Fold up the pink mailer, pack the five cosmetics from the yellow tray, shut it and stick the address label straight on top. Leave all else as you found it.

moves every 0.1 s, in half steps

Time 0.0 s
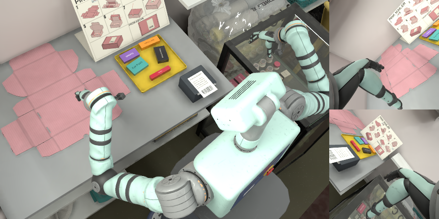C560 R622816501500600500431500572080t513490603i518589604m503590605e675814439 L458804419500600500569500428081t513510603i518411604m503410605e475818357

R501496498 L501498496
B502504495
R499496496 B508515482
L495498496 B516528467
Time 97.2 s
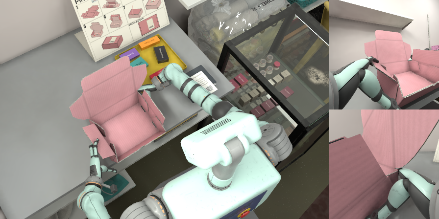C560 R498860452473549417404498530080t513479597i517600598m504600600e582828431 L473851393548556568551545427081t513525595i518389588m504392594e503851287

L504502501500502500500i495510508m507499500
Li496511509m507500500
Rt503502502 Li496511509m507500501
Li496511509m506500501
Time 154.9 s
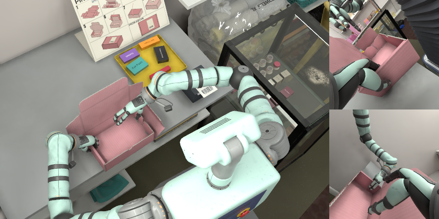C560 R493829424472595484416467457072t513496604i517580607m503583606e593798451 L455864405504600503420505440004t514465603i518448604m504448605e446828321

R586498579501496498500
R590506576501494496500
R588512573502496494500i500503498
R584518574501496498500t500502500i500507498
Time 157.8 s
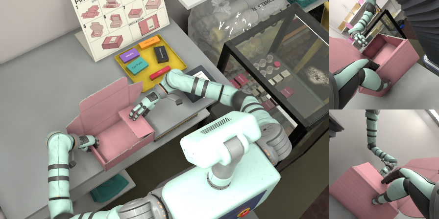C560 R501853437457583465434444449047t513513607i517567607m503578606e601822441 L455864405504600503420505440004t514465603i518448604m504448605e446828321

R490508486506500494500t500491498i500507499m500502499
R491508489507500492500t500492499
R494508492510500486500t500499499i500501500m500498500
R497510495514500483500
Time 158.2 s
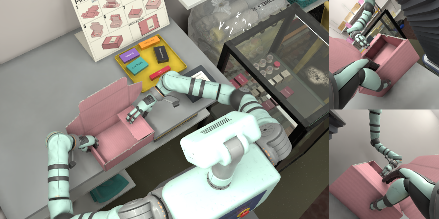C560 R499855436462587469431451447060t513504606i517573606m503580605e598820442 L454864405504600503420505440004t514465603i518448604m504449605e446828321

R501510498514500481500i500498500m500498500
R503508499517500478500m500499500
R503506499517498478500t500502500i500498500m500499500e481460519
R503504499514498481500t500502500m500498500
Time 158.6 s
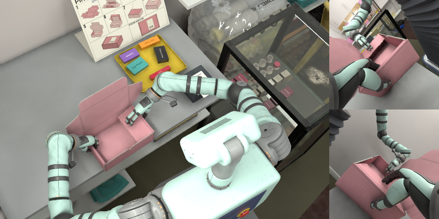C560 R499858436478596481425471441055t513506605i517571606m503577605e595813445 L455864405504600503420505440004t514465603i518448604m504449605e446828321

R503502499510500486500t500502500i500497500
R503500499506500494500t500502500m500498500
R504500501503500497500t500502500m500498500
Rt500502500i500497500
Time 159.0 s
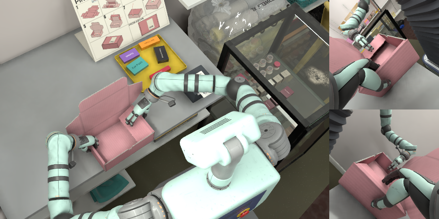C560 R500858436485598486423479440052t513508605i517571606m503575605e593809447 L455864405504600503420505440004t514465603i518448604m504448605e446828321

Rm500498500
Rt500502500i500496500
R503500499503500497500t500502499
R504502499506500494500t500502499i500495499m500499499
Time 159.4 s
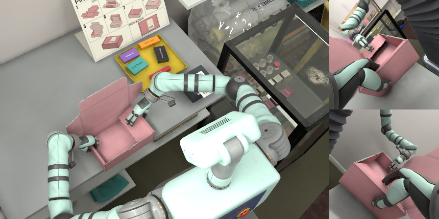C560 R500859436486598487423481440049t513510605i517570606m503573605e593809447 L455864405504600503420505440004t514465603i518448604m504448605e446828321

R504504501510500488500t500503499i500494499m500498499
R506508502511500485500t500504499i500493499m500496499
R506508502510500486500t500504500i500493500m500496501
R506506502507500490500t500504500i500492500m500496501
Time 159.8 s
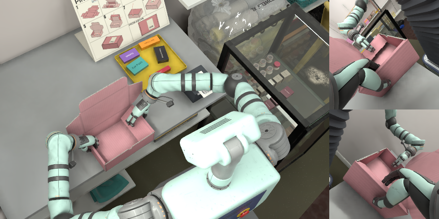C560 R500860436494600493421491439043t513513604i517568605m504571604e590805448 L455864405504600503420505440004t514465603i518448604m504448605e446828321

R508506502t500504500i500492500m500496500
R509504505499500502500t500504500i500492500m500496500
R509502505495500509500t500504499i500492499m500496499
R508498507492500512500i500492499m500497500 Lt502484492m500510495
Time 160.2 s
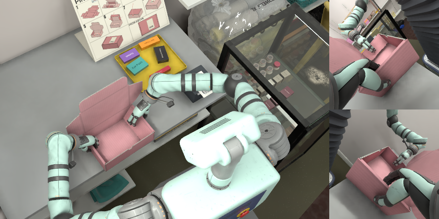C560 R501862437495600494421492439034t513518604i517564606m504566605e591807448 L455864405504600503420505440004t514465603i518448604m504448605e446828321

R508498507490500512500t500503500i500492499m500496500
R508498507490500512500t500502500i500492499
R507498504493500510500t500502500
Rt500503500i500492499m500497500
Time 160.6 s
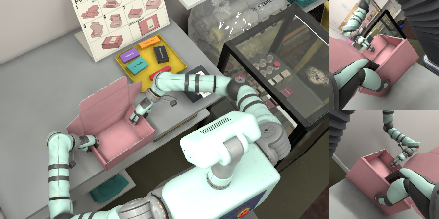C560 R502862438487598487423482439028t513521604i517562605m504563605e594810446 L455864405504600503420505440004t514464603i518448604m504448605e446828321

Rt500504499i500492499m500497499
R504496501t500505499i500491498m500496499
Rt500506499i500490498m500496499
Rt500506499i500490498 Lt501486494m499511495
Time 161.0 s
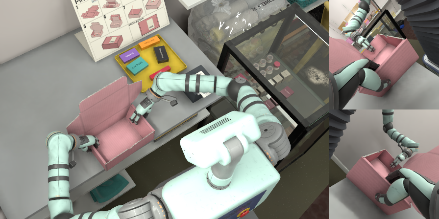C560 R502862439487598487423481440022t513524603i518558605m504560605e595811446 L455864405504600503420505440004t514464603i518448604m504448605e446828321

R503496499t500507498i500490498m500497499 L503496499
Rt501508498i500490498m500496500
Rt501509498i500490498m500496500
Rt501510497i499489497
Rt501513496i499488497m500496499
R503498499t501514495i499487496m500495498
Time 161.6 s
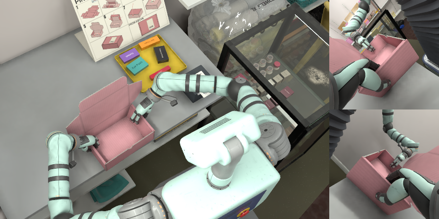C560 R502862439486598487423481440017t513526603i517555605m504556605e595811446 L455864405504600503420505440004t514465603i518448604m502448605e446828321

R503500497502500501500t501515495i500486496
R503500497503500503500t502516495
R505500497t502517494i499485495m500495498
Rt502519494
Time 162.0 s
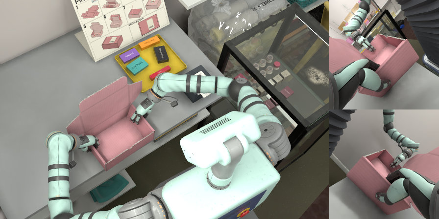C560 R503862438485598488423481439016t513526603i517555606m503556604e596811446 L455864405504600503420505440004t514465603i518448604m502448605e446828321

Rt502519493i499484494m500494498
hold
Rt503521492i500482494m500493498
R503500499497500503500
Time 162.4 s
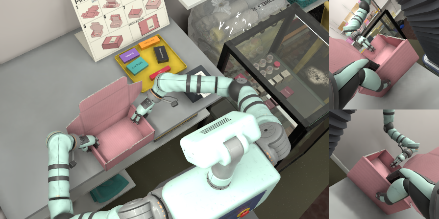C560 R503862438485598488423481439015t513527603i517554605m503555604e596811446 L455864405504600503420505440004t514465603i518448604m502449605e446828321

R504500501494500506500t503523491i499481493
R503500503493500508500
R503498503493498510500t503524489i499480492m501492497
R503498503493498508500
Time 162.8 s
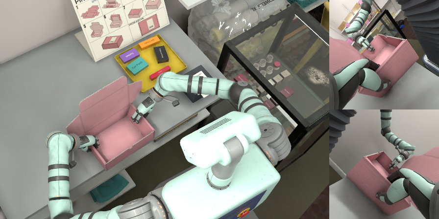C560 R503862439479596483425473440014t513528603i516554606m503555605e597814445 L455864405504600503420505440004t514465603i518448604m502449605e446828321

R502498501496500505500t504525488i501479491m501491496
R503498499 Lt501484493
hold
Rt501525489i495478491
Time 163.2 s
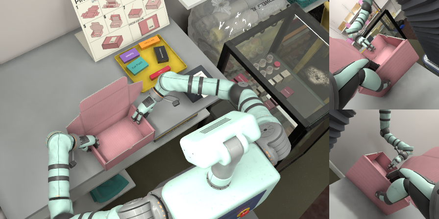C560 R502862439477596482425471441014t516527603i523554606m504555605e597815445 L455864405504600503420505440004t514465603i518448604m502449605e446828321

hold
hold
hold
R500498500503500497500t504519492i503482493m500493497
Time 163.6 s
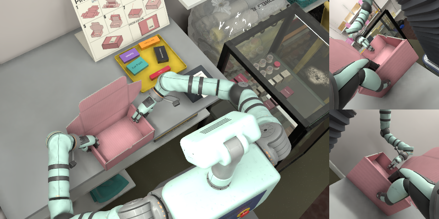C560 R503862439477596482425471440014t511528603i514554605m503555605e597815445 L455864405504600503420505440004t513465603i518448604m502449605e446828321

R498498499507500492500t501507498i502494498m500497499
R494498498507498490500t500499500i500501500m500501500
R494500498510498488500t500499500i499502500m500502500
R494502498513498485500t500499500i499502500m500503500
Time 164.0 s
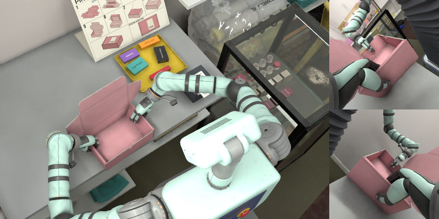C560 R502863439486598489424482438019t512525603i515557606m503557605e594812446 L455864405504600503420505440004t513465603i518448604m502449605e446828321

R495504496514500483500t500499500i499502500m500503500
R495508494516500482500t500498500i499503500m500504500
R497510495517500480500t501504500i503495499m500500501
R499508496514500481500t503520494i503483495m500493498
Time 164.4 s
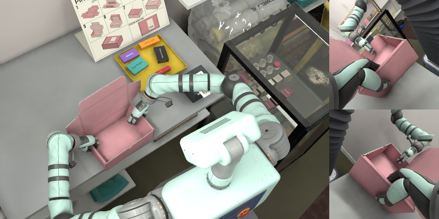C560 R501865439501600500422501437023t512523604i515558606m503560605e588806447 L455864405504600503420505440004t514465603i518448604m502449605e446828321

R499506497513500485500t505533485i502474490m501487496
R501504498t505537481i500474489m501488495
R504502499500500500500i501476490m501490497
R506500502496500505500m500492497
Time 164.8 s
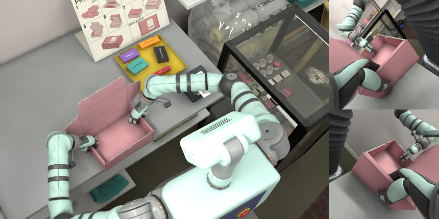C560 R501866439505600504423506437004t513531602i519547603m504549601e586804447 L455864405504600503420505440004t513467604i518450604m502450604e446828321

R503498499494500506500t504531483i498484493m500494499
R503496497491500508500m500496499 Lt500482492i499508497m502508496
R505496497490498512500i497483492
R504496499490498514500t504529483i497482491m500495498
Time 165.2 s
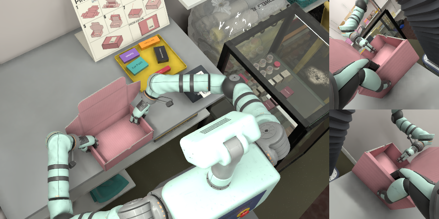C560 R502865440498600498423497437003t513533602i518548604m504549603e589807447 L454864405504600503420505440004t513467604i517450604m504450604e446828321

R504496501490500514500
R504496501492500512500
R504494499493500508500i498481490m500494497
R503494499496500505500
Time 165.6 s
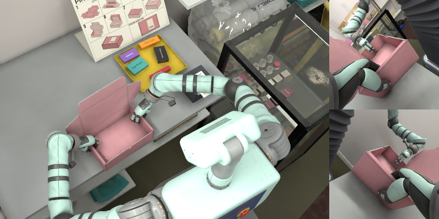C560 R502865440492599493423489437003t514533602i519549604m504550603e592810446 L455864405504600503420505440004t513466603i517449604m504450604e446828321

hold
Rt504527484m501493496
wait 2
R501496496500500500500 Lt503473485i500515494m500512494
R501496496503500499500 Lt503470482i500517492m500513493
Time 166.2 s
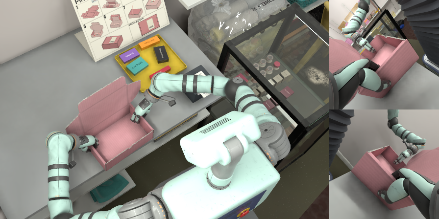C560 R502865440492599493423489437003t513533602i517549604m505550603e592810446 L455864405504600503420505440004t513466603i517449604m504450604e446828321

R499496496503500497500 Lt503469481i500519491m500514493
R499496497504500495500t505527485m499492496 Lt502476487i499514494m499511495
R499498497506498495500 Lt500491497i500505499m499504499
R499498496506498495500 Lt500501500i501499500m499500500
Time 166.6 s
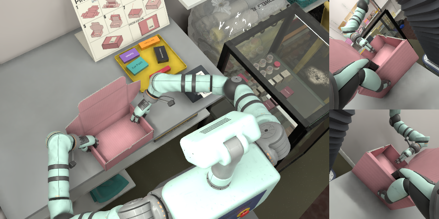C560 R502865440495600496423494436003t513533602i517549604m503550603e591809447 L455864405504600503420505440004t513466603i516449604m504450605e446828321

R499498496504500495500 L506498502t500502500i501499500m501499500
R499498496504500495500i500482491m501492495 L506498502t500502500i501498500m501498500
Lt500501500i501497500m501497500
R501500498 L504494501t500506500i500493501m500494500
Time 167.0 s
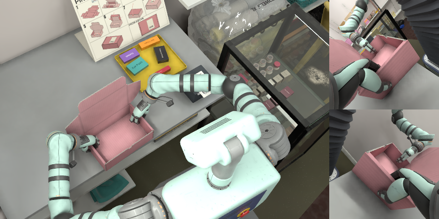C560 R502865440499600499423499436003t513533602i518548604m504549602e589807447 L455864405504600503420505440010t513470604i517447604m505448605e446828321

L504484499t500515500i500487501m500489500
L508470496t500517500i500489501m499490500
L512442489t500512500i501494500
L517418486503498497500t500494500i501504500m499504500
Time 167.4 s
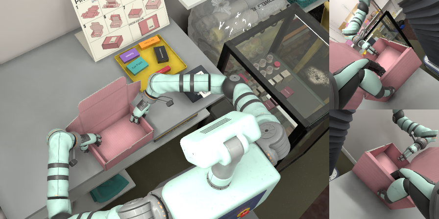C560 R502865440499600499423499436003t514533602i519548604m504549602e589807447 L457857404504600503420505440037t513486604i517436605m504437605e443825320

L538414491510488488500t500492500i500505500m499504500
Ri498481490m500492495 L565420499517478480500t500493500m500504500e508510475
L588436513522470475500t500496500i500505500m500505500e529540480
L605452526525468474500t499497500e544556495
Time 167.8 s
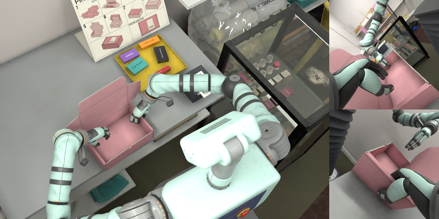C560 R502865440499600499423499436003t514533602i518548604m504549602e589807447 L467842404512598513429518432025t513478604i518440605m504441605e444826315

Ri500482491m501491495 L614476546516476482500i500505500m500505500e544552534
Re497496501 L615496563504488493500t500497500i500505500m500505500e540538575
Ri501483492 L618506572497494501500t500497500i500505500m500505500e545528600
L616512572494496505500t500497500i500505500m500505500e552522604
